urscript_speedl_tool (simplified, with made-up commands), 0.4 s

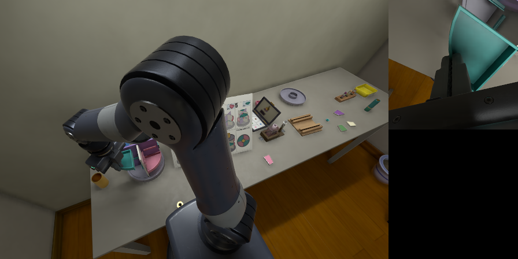R -267 537 259, 1 100 0, 34 0 94, 2. Base. Camera 760, 0 78 62, 100 0 0

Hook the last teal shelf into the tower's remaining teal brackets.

speedl(in_tool([0.026, 0.056, 0.147, 0.00, -0.01, -0.05]), a=5)
rq_move(255)
set_base([0.000, 0.000, 0.000])
